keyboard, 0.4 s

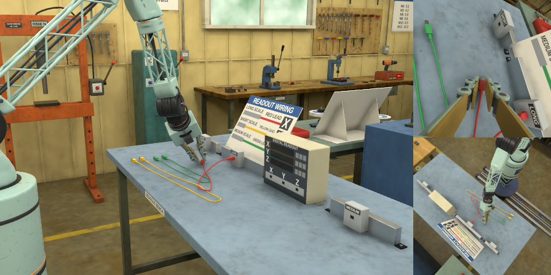R -35 501 1698, 30 76 57, 90 -42 10, 18. Base. Camera 537, 0 24 97, 100 1 0

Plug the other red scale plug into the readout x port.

> d5 r1 w1 k1 j8 x1
